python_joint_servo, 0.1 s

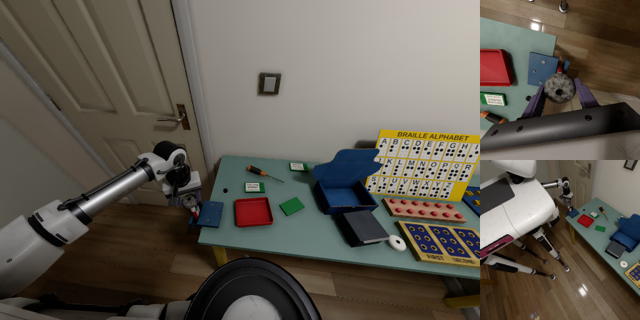R joints -105 99 90 128 -97 -85 -51, 526 247 144, 0 -1 -100, -48 87 -1, 55. Torso joints 640. Base. Camera 251 14 655, 70 12 -70, 17 -99 0
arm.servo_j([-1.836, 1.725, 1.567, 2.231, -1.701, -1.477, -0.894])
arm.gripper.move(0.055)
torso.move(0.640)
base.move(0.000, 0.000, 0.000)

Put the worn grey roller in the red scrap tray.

arm.servo_j([-1.822, 1.750, 1.504, 2.228, -1.763, -1.518, -0.882])
arm.gripper.move(0.047)
